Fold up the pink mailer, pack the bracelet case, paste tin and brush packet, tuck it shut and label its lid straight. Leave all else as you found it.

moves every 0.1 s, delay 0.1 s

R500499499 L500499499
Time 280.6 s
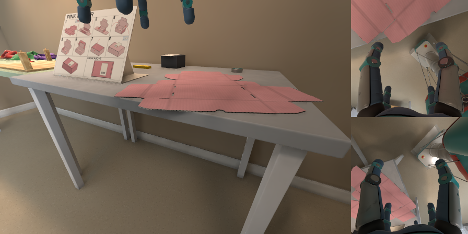C527 R548480284500600500400500494126t500427623i572500623m500572623r428500623e618441279 L485491311501600500600499506126t500573623i573500623m500427623r427500623e417454295 E497527

R500497499 L500497499
R500492499e499499503 L500492499e500494499
R500486499e498496504 L500485499e500487498
R500481498e498491503 L500480498e500482497
R500477498e498488503 L500477498e501480497
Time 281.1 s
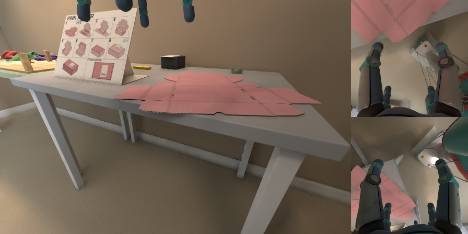C527 R548479284500600500400500494126t500427623i572500623m500572623r428500623e618442281 L485490311501600500600499506126t500573623i573500623m500427623r427500623e417452294 E497527

R500475499e498485502 L500475499e501477497
R500477499501500500500e499484501 L500477499e501478497
R500480499e499484501 L500480499e500480498
R500478499e499483501 L500478499e500479498
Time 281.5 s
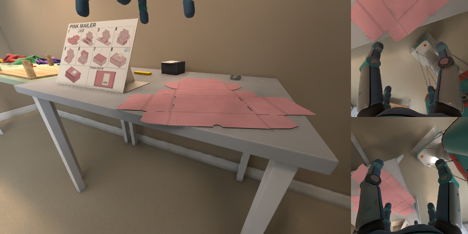C527 R548478283500600500400500494126t500427623i572500623m500572623r428500623e617444281 L485489311501600500600499506126t500573623i573500623m500427623r427500623e417452293 E497527

R500475499e499481500 L500476499e501477497
R500479499e499483500 L500479499e500480498
R500480499e499484500 L500480499e500481498
R500481500e499485501 L500480500e500482498
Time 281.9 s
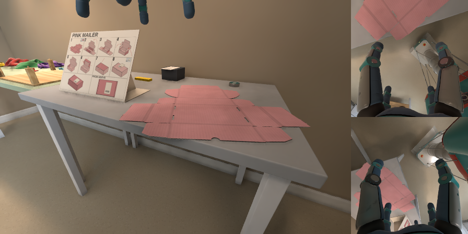C527 R548478284500600500400500494126t500427623i572500623m500572623r428500623e617446282 L485489311501600500600499506126t500573623i573500623m500427623r427500623e417452292 E497527

R500480500e499484501 L500480500e500481499
R500478499e499482500 L500478499e500479498
R500479498e499483500 L500479499e500480498
R500482499e499485501 L500481499e500482499
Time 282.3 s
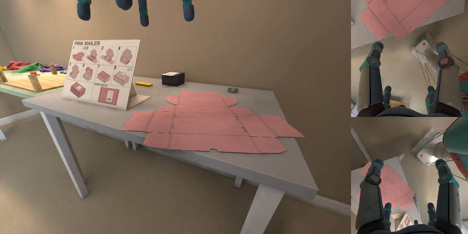C527 R548478284500600500400500494126t500427623i572500623m500572623r428500623e616447282 L485489312501600500600499506126t500573623i573500623m500427623r427500623e418452291 E497527

R500480500e499483501 L500480499e500481499
R500478499e499482501 L500478499e500479499
R500478499e499482501 L500478499e500479499
R500479499e499483501 L500479499e500479499
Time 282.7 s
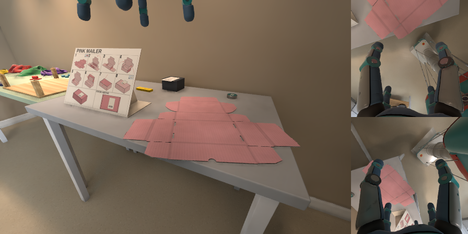C527 R548479284500600500400500494126t500427623i572500623m500572623r428500623e616449282 L485490312501600500600499506126t500573623i573500623m500427623r427500623e418452291 E497527

R500482499e499485502 L500482500e500481499
R500487499e500489502 L500487500e499486500
R500493499e500496502 L500494499e499493500
hold
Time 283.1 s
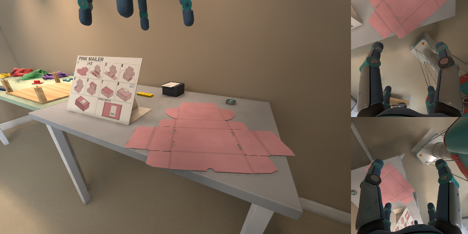C527 R548481284500600500400500495126t500427623i572500623m500572623r428500623e616453283 L485492312501600500600499506126t500573623i573500623m500427623r427500623e418454291 E497527

R500499499499500500500
hold
R500498499 L500497499
hold
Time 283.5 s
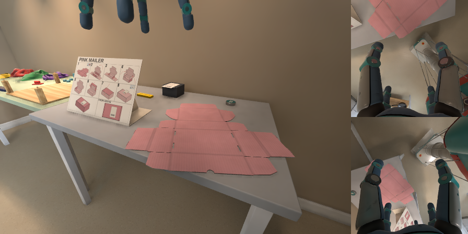C527 R548481284500600499400500495126t500427623i572500623m500572623r428500623e615453283 L485492312501600500600499506126t500573623i573500623m500427623r427500623e417454291 E497527

E507504
E520510
E529514
E524511
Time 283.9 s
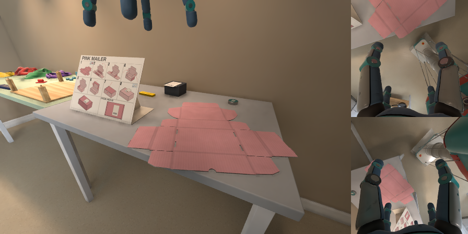C528 R550481282500600499400500499126t500427623i572500623m500572623r428500623e618453278 L489492312501600500600499501126t500573623i573500623m500427623r427500623e420454294 E499528

hold
hold
hold
hold
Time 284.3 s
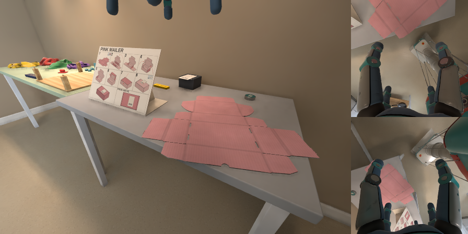C530 R554480279500600499400500505126t500427623i572500623m500572623r428500623e621452270 L494491313501600500600499495126t500573623i573500623m500427623r427500623e425453300 E503530

hold
hold
B501500499
B509500493
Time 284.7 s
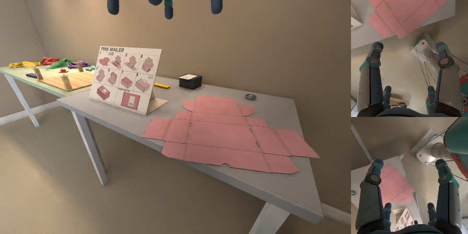C530 R554480279500600500400500506126t500427623i572500623m500572623r428500623e621452270 L494491313501600500600499495126t500573623i573500623m500427623r427500623e425453300 E503530

B523500480
L501500503 B537499465
B547498456
R501499501500500500500 B553498451
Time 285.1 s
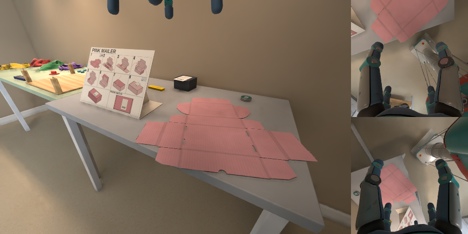C530 R554480279500600500400500506126t500427623i572500623m500572623r428500623e622452271 L495491313501600500600499495126t500573623i573500623m500427623r427500623e427453304 E503530

B552497456
B544495467
B532494482
R500498497 B517493503
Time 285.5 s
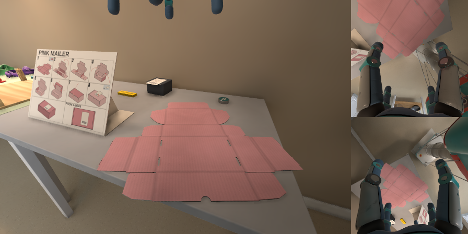C530 R554480279500600499400500506126t500427623i572500623m500572623r428500623e621452270 L495491313501600499600499495126t500573623i573500623m500427623r427500623e426453301 E503530

hold
hold
hold
hold
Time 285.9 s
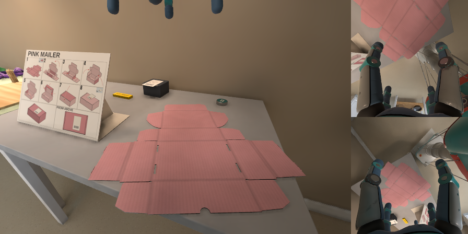C530 R554480278500600500400500506126t500427623i572500623m500572623r428500623e621452271 L495491313501600500600499494126t500573623i573500623m500427623r427500623e425453300 E503530

hold
hold
hold
hold
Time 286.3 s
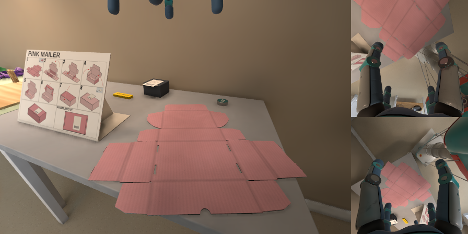C530 R554480279500600500400500506126t500427623i572500623m500572623r428500623e621452270 L495491313501600500600499495126t500573623i573500623m500427623r427500623e425453300 E503530

hold
B500500500 E500501
E499513
E498534
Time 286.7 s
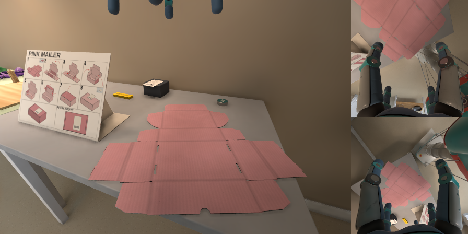C530 R554480279500600500400500506126t500427623i572500623m500572623r428500623e621452270 L495491313501600500600499495126t500573623i573500623m500427623r427500623e425453300 E503530

E498553
E498554
hold
hold
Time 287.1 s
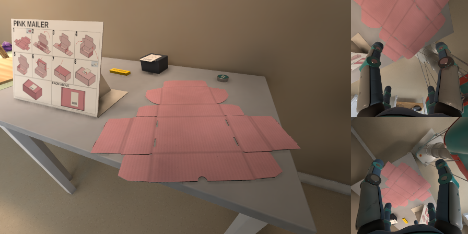C542 R553476281500600500400500505126t500427623i572500623m500572623r428500623e620448273 L494487314501600500600499495126t500573623i573500623m500427623r427500623e424449301 E503541

hold
hold
hold
hold
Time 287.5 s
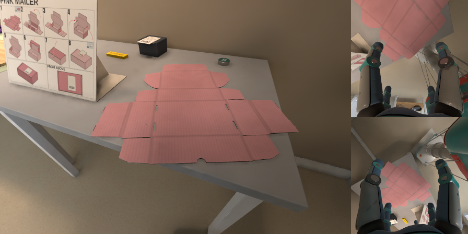C544 R553475281500600500400500504126t500427623i572500623m500572623r428500623e620447273 L494486315501600500600499496126t500573623i573500623m500427623r427500623e424448301 E502544

hold
hold
R499499499
R498500501500501502500
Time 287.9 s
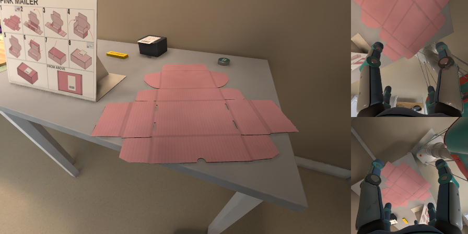C544 R553475281500600500400500504126t500427623i572500623m500572623r428500623e620447274 L494486315501600500600499496126t500573623i573500623m500427623r427500623e424448301 E502544

R496501503501503504500
R494502505501504505500
R492503506501504507500
R490504509502506508500e505505497
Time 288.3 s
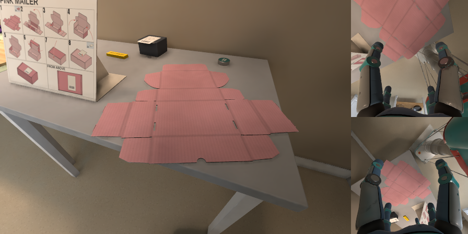C544 R551476283494600501401494509126t500427623i572500623m500572623r428500623e621449273 L494486315501600500600499496126t500573623i573500623m500427623r427500623e424448301 E502544

R489505511502507510500e506504495
R488505513502508512500e507505494
R487505516503509513500e507509495
R486505519504510514500e507510495
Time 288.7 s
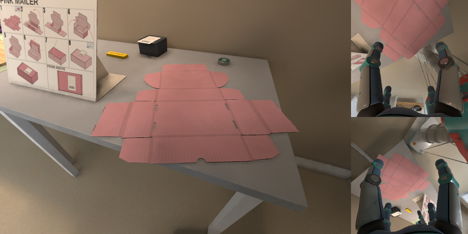C544 R546479289479598505404478519126t500427623i572500623m500572623r428500623e624451271 L494486315501600500600499496126t500573623i573500623m500427623r427500623e424448301 E502544

R486504522504510515500e508510494
R487503524505511516500e509511493
R488503526505511517500e510512492
R490501529506511518500e511511490
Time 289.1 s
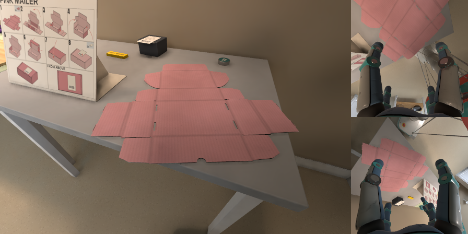C544 R540481299459590516416456531126t500427623i572500623m500572623r428500623e627456269 L494486315501600500600499496126t500573623i573500623m500427623r427500623e424448301 E502544

R492500531507512519500e511512489
R495499531508512519500e511512488
R498498532509512519500e510512488
R501496532510511520500e511512486
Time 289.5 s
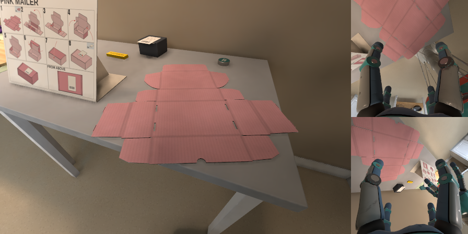C544 R536481314441573534438432538126t500427623i572500623m500572623r428500623e631461264 L494486315501600500600499496126t500573623i573500623m500427623r427500623e424448301 E502544

R504495531510510520500e511514486
R508493528511509519500e511512485
R511493525512508519500e511510484
R513493521513506519500e510509483 Le500500500
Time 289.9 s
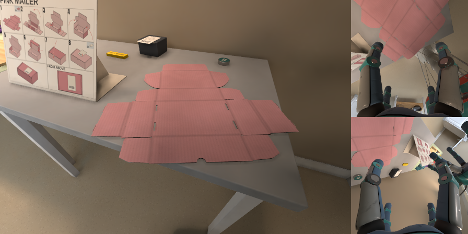C544 R539479328429547553466412533126t500427623i572500623m500572623r428500623e635466258 L494486315501600500600499496126t500573623i573500623m500427623r427500623e424448301 E502544

R515492515514505518500e509509483 Le500500500
R515491510514503517500e509508483
R512489502514499517500e507508485
R508486494515495516500e506505487 Le500497500
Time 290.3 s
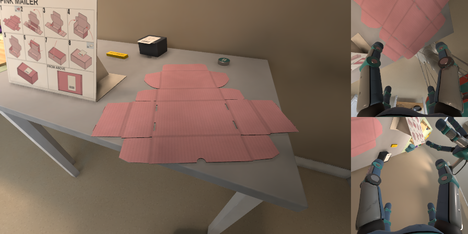C544 R545475334424516563492402515126t500427623i572500623m500572623r428500623e639469251 L494486315501600500600499496126t500573623i573500623m500427623r427500623e424448301 E502544

R499482485516490515500e504502492
R487482474514484511500e500502499 Le501501500
R478482469512481507500e498500504 Le500500500
R473487464510478502500e496499508 Le500500500
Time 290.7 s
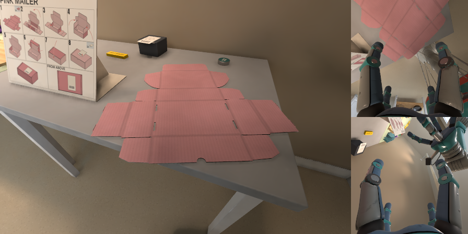C544 R542468326414489550510401494126t500427623i572500623m500572623r428500623e640469250 L494486315501600500600499496126t500573623i573500623m500427623r427500623e424447300 E502544

R473494461508477498500e496498509
R476500459506477495500e495497510 Le499502500
R479507459504477492500e495497510 Le500501501
R482513459504477489500e494497510
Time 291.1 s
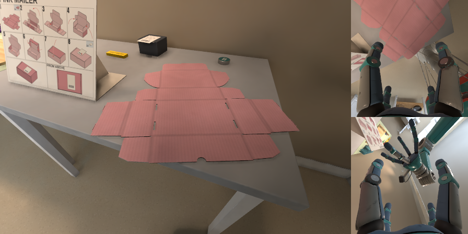C544 R531466309402488517510401488126t500427623i572500623m500572623r428500623e638468254 L494486315501600500600499496126t500573623i573500623m500427623r427500623e424447300 E502544

R486520461503478485500e495497511 Le500500500
R491525465502479482500e495496510 Le501500500
R496529469501482480500e495495510
R500532474501485478500e495495509
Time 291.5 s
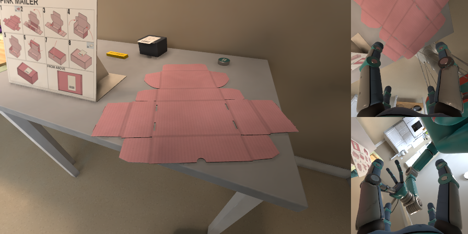C544 R526477292402511485491401485126t500427623i572500623m500572623r428500623e636467258 L494486315501600500600499496126t500573623i573500623m500427623r427500623e424448301 E502544

R504534478502487477500e495496509
R508534484502489476500e495495509
R512534489502492475500e494495509
R515533495503495474500e495496508
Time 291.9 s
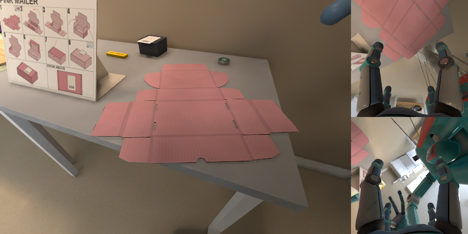C544 R529493284416543468462410480126t500427623i572500623m500572623r428500623e633465261 L494486315501600500600499496126t500573623i573500623m500427623r427500623e424448301 E502544

R517530499505498475500e496496506
R518527503506500476500e497495505
R518524506506501477500e495496507
R519521509506503479500e495497506
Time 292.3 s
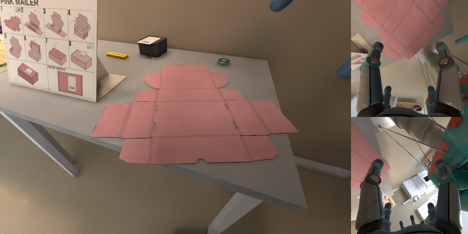C544 R537507284438573470433431473126t500427623i572500623m500572623r428500623e632464264 L494487315501600500600499496126t500573623i573500623m500427623r427500623e424448301 E502544

R519516512506504481500e496496505
R518513513507505482500e496494505
R516511513508505484500e497495504
R515509512507505485500e496497505
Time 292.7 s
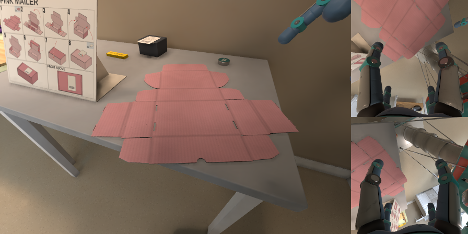C544 R545515290459589481415456473126t500427623i572500623m500572623r428500623e630461266 L494486315501600500600499496126t500573623i573500623m500427623r427500623e424448301 E502544

R514506512507505487500e497498504
R512503512506505489500
R511502510506505491500
R509501509505504493500
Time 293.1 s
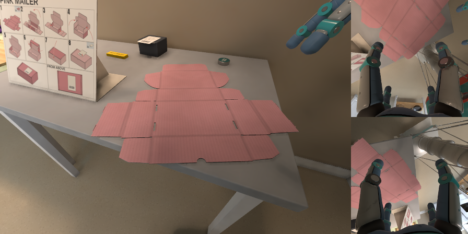C544 R551518296475597493406474476126t500427623i572500623m500572623r428500623e629460267 L494486315501600500600499496126t500573623i573500623m500427623r427500623e424448301 E502544

R507500506504503495500
R504499504503502497500
R503499502502501498500
R501499501501501499500
